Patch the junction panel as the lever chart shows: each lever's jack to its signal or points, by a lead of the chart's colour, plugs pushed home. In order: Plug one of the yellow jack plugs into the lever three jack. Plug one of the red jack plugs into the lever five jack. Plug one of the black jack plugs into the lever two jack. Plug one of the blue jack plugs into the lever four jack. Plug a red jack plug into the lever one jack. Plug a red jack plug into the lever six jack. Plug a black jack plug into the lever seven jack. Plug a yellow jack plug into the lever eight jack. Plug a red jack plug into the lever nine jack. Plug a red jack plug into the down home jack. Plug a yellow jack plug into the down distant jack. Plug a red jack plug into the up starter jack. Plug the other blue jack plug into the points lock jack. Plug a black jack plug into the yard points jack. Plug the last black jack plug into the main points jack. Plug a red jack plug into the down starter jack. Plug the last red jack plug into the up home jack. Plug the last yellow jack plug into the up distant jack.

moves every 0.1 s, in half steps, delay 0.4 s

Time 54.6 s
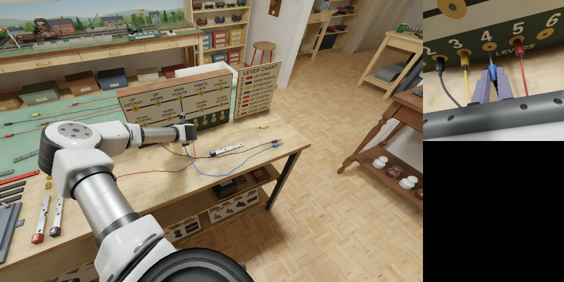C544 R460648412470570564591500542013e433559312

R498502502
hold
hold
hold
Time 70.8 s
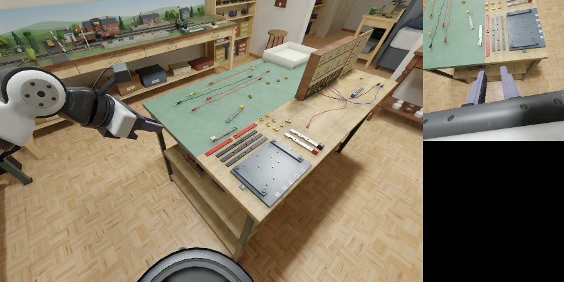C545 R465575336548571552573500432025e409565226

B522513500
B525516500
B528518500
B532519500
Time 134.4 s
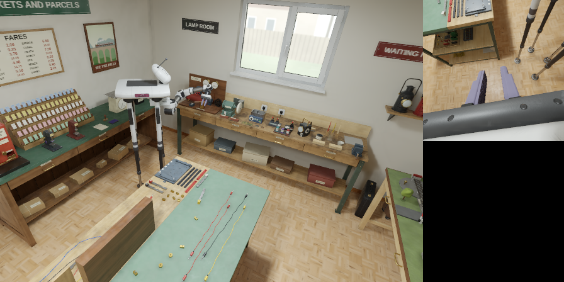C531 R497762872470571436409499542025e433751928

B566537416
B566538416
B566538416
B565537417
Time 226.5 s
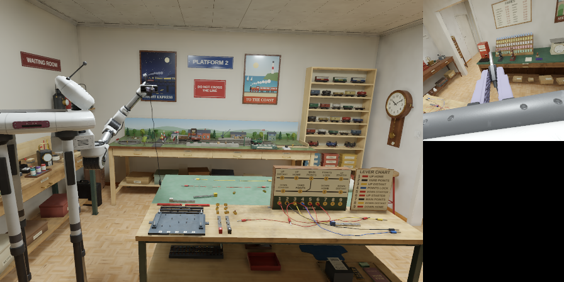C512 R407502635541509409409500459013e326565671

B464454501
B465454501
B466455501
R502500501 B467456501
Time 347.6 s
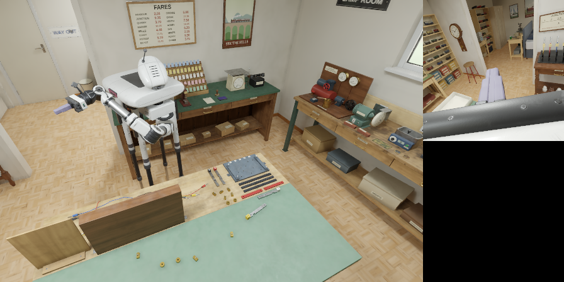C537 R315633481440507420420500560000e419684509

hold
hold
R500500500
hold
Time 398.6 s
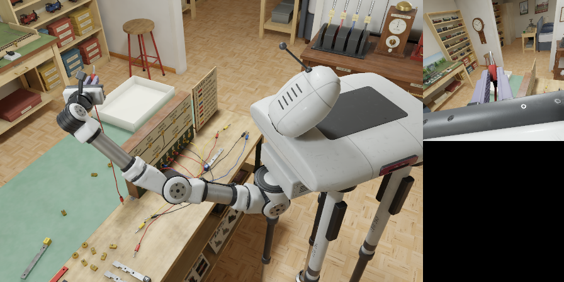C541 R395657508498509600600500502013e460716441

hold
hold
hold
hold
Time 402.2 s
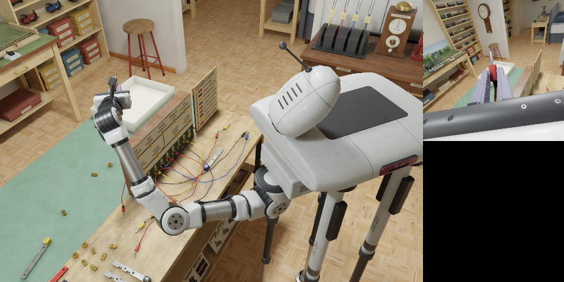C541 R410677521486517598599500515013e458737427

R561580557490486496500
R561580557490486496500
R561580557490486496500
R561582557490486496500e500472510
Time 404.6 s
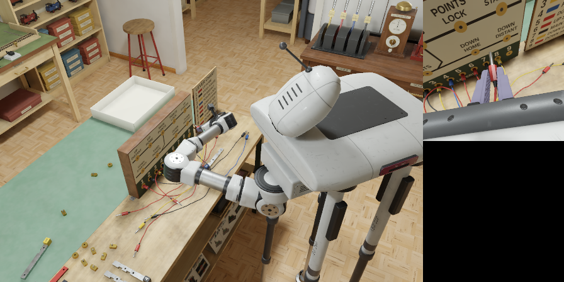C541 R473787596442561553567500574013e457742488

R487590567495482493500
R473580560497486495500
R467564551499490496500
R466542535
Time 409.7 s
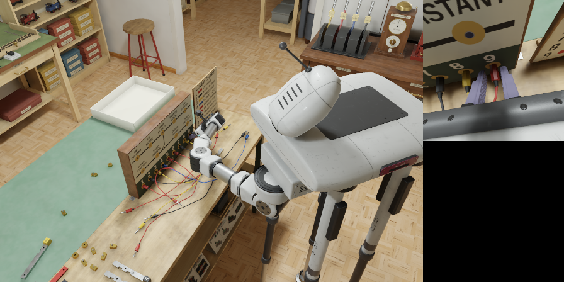C541 R458824629438570535550500587025e478765521

R536438457
R518440430500494500500e457456456
R478464405500488500500e446472436
R445488391498484500500e442486421
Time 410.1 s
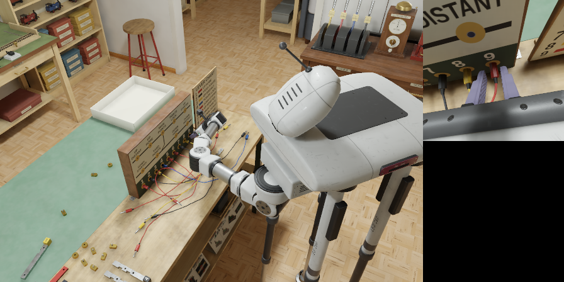C541 R460821628438570535550500587025e477764521

R432500389498484500500
R430504387500484500500
R428502386500484500500
R428502386500484500500
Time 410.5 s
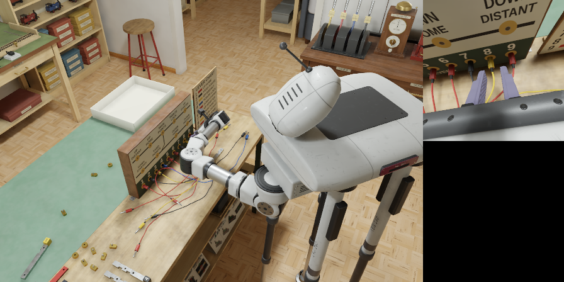C541 R462812615437570533546500589025e468757512

R430502389498484500500
R430502389498482500500
R430502389500482500500e480486401
R430502389500484500518
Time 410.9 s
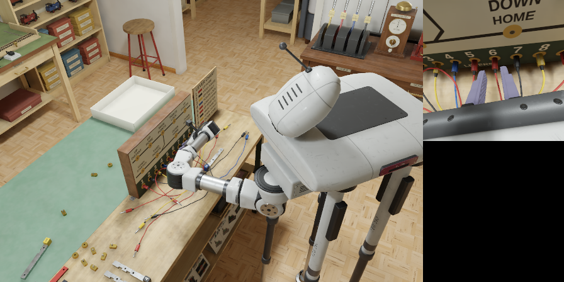C541 R446812588433570525535500594025e457756492

R432502389500484500500
R432504389498484500500
R431502391498484500500
R431502391500484500500
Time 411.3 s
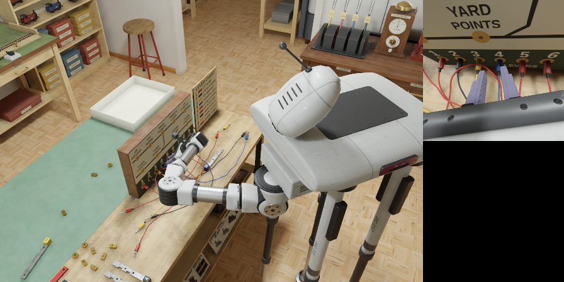C541 R434812567431570518524500597025e452755471

R431504391500484500500
R431514393500484500500e516494419
R430532401500486500500
R433552420500488500500
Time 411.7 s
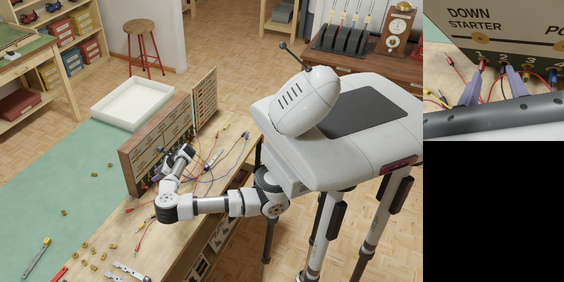C541 R418813541430571508512500599043e451753451

R443566442500492500500
R460562463500494500500
R473544477
R486524487
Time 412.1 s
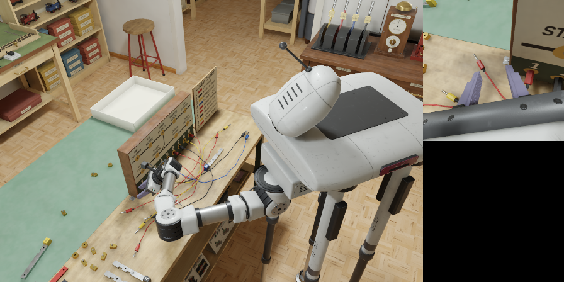C541 R403818519429571501501500600043e454753433

hold
hold
hold
R498502500500500500487
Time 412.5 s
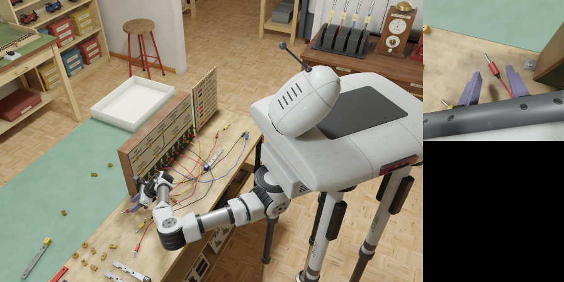C541 R395829511429571498498500600043e456760429

R494504501
R492506501
R491506503
R493506503
R491506503498502500500
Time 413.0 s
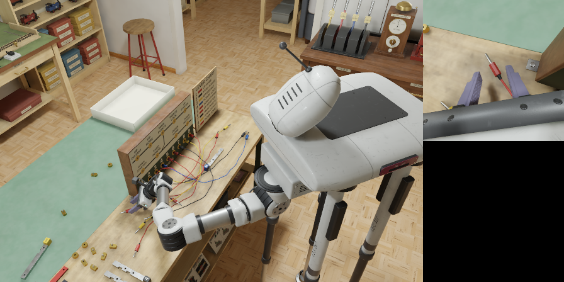C541 R395830511429571499498500600041e456761429

R492506501
R492506501
R494508501e500500502
R496510499e500502502
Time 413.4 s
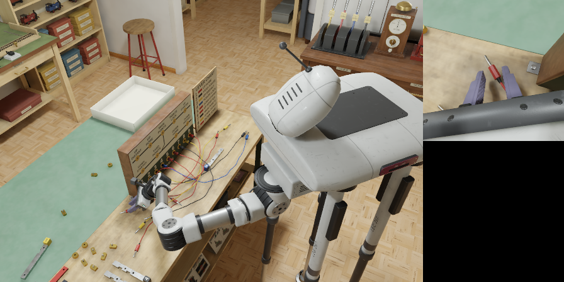C541 R393831511429571499498500600030e456761429

R498512500e500502500
R500512500
R500510500
R500512500
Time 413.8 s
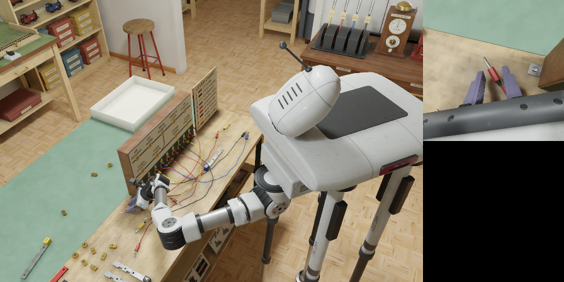C541 R391832512429571499499501600030e456762430

R500512500
R502512500
R502514500
R500500500
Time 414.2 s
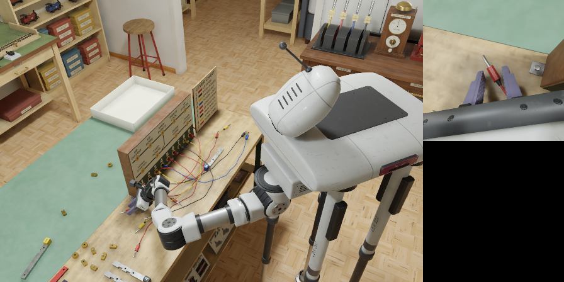C541 R391835511429571498498501600030e456763431

hold
hold
hold
hold
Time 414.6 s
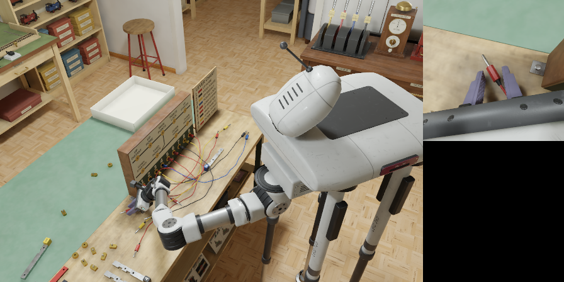C541 R391835511429570498498501600030e456764431

hold
R502500500500500500469
hold
hold
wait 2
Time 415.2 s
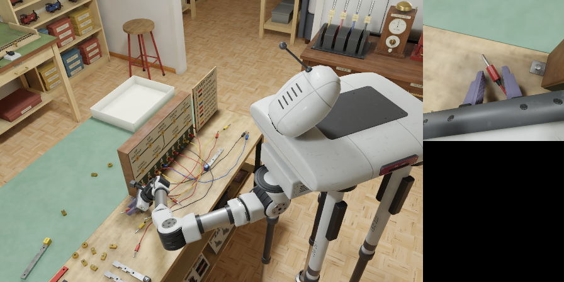C541 R391835511429571498498501600030e456763431

hold
hold
hold
hold
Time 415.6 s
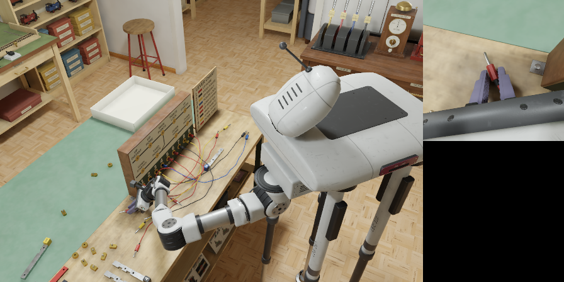C541 R391835511429571498498501600017e456763431

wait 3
R511490494
R525478486
R547460472
R567444465
R579434479500502500500e516458454
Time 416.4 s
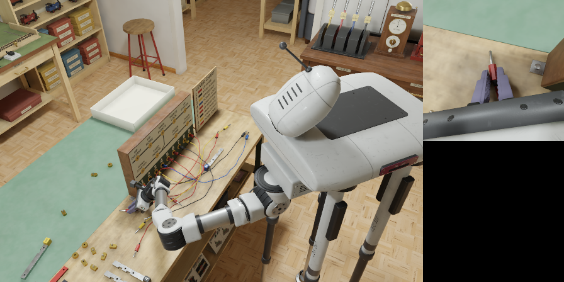C541 R391835511429571498498501600013e456763431

R583432504500506500500e506454479
R578436540500510500500
R569444571500512500500
R560448589500512500500
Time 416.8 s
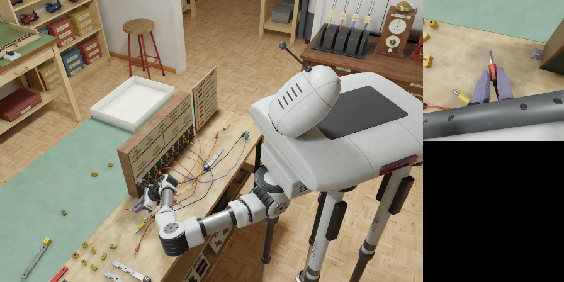C541 R401828507429571499499500600013e458759423

R557454597500514500500
R556456599500514500500
R558460599500514500500e479484588
R558468601500514500500e483484590
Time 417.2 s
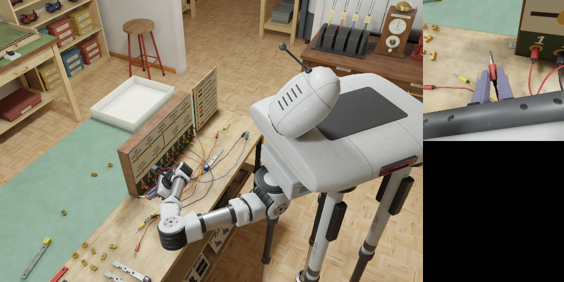C541 R418813516429570505506500600013e458752424

R558472601500516500500e488486591
R560478601500516498500
R559478603500516498500
R559482603500516500500
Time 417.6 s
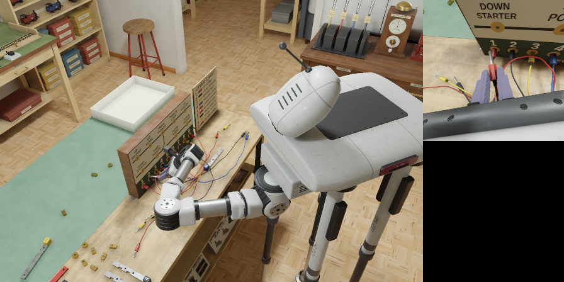C541 R429805534430571511515500599013e453749441

R559484603502516500500
R559486603502516500500
R559486603500516500500
R557490605500516500500
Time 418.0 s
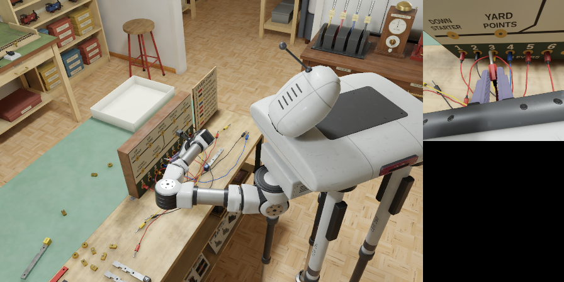C541 R443799559432571519527500596013e451747461

R547496603502516500500
R512518583502516500500
R478538557500514500500
R466538533500510500500
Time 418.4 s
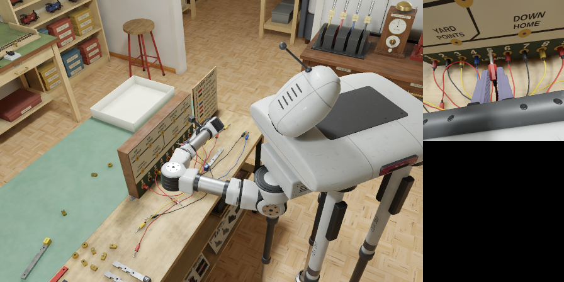C541 R455796581435571527538500592013e454747482

R473526518502506500500
R485512506
R494506499
hold
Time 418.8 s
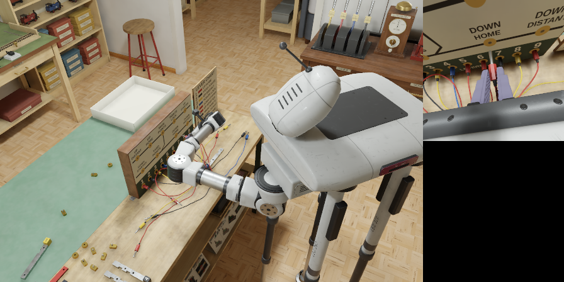C541 R456801597438571533547500588013e458749494

hold
hold
hold
R493502503
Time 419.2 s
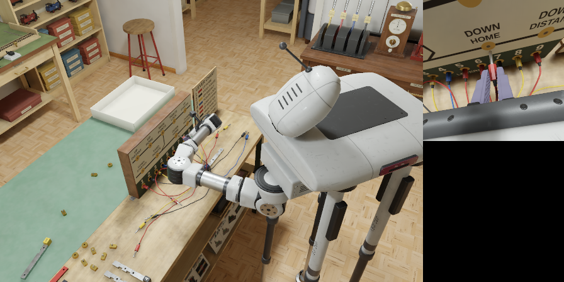C541 R454803598438571535549500587013e458751494

R487504506498500500500
R485502508
R485500506
R489500506
R489500504
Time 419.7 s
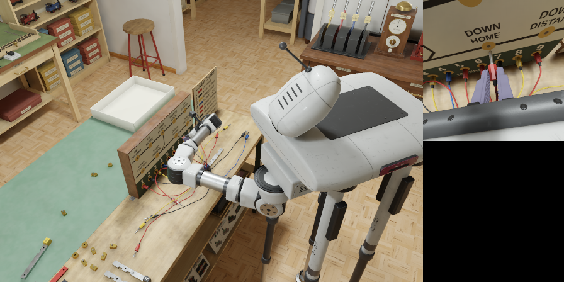C541 R453803598438571535549500587013e458752494

R493500503
hold
hold
R491500505
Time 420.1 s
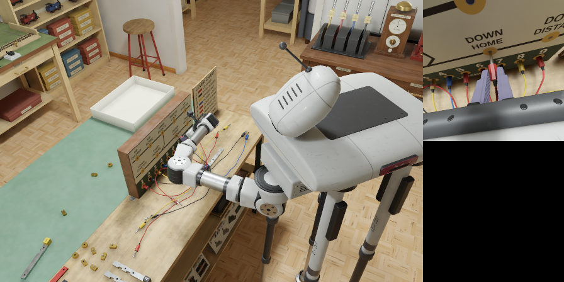C541 R450804600438571534549500587013e458752495

R484500509
R480500511
R475500514
R475502514
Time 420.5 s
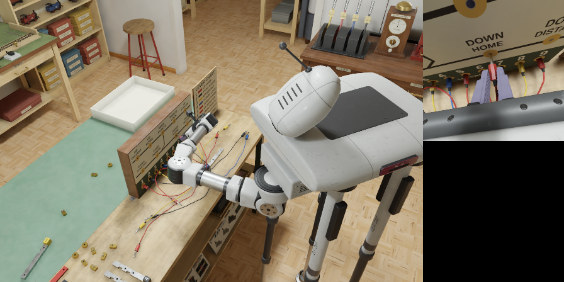C541 R449804600438571534549500587013e458752495

R471500513
R473502514
R478502510
hold
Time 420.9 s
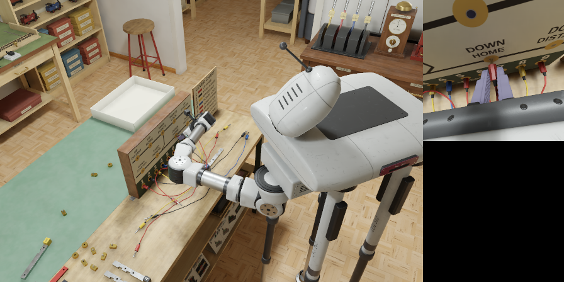C541 R447803602439572534549501587013e459752496

hold
R489500504
R496500499
R498500498
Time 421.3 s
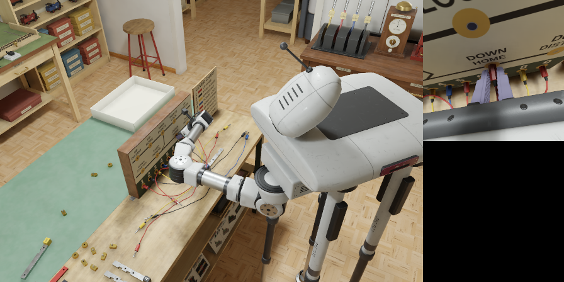C541 R444803603439572534549500587013e459752497

hold
R498500500
hold
R498500500500498500512
